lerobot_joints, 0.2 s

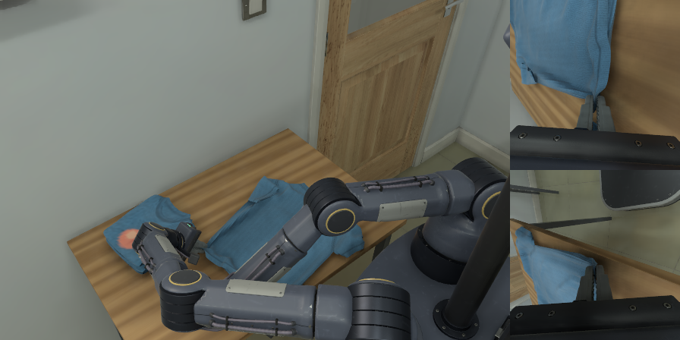R joints -56 100 -2 48 -28 86 72, 348 151 26, 0 -64 -77, 0 77 -64, 3. L joints 33 84 44 54 -31 58 -4, 610 150 25, 0 -64 -77, 0 77 -64, 5. Torso joints 591. Base. Camera -76 630 1105, 50 -52 -69, -73 -68 -2
{"right_j1.pos": -55.7, "right_j2.pos": 99.7, "right_j3.pos": -1.7, "right_j4.pos": 48.4, "right_j5.pos": -27.8, "right_j6.pos": 86.4, "right_j7.pos": 71.7, "right_grip.pos": 3, "left_j1.pos": 32.6, "left_j2.pos": 83.7, "left_j3.pos": 44.2, "left_j4.pos": 54.2, "left_j5.pos": -30.5, "left_j6.pos": 58.3, "left_j7.pos": -3.7, "left_grip.pos": 5, "t1.pos": 590.6, "forward.pos": 0.0, "left.pos": 0.0, "turn_left.pos": 0.0}

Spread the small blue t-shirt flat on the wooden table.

{"right_j1.pos": -55.8, "right_j2.pos": 99.3, "right_j3.pos": -1.7, "right_j4.pos": 48.9, "right_j5.pos": -27.7, "right_j6.pos": 86.4, "right_j7.pos": 71.8, "right_grip.pos": 28, "left_j1.pos": 32.7, "left_j2.pos": 83.3, "left_j3.pos": 44.3, "left_j4.pos": 54.6, "left_j5.pos": -30.4, "left_j6.pos": 58.3, "left_j7.pos": -3.6, "left_grip.pos": 27, "t1.pos": 590.6, "forward.pos": 0.0, "left.pos": -0.1, "turn_left.pos": 0.0}
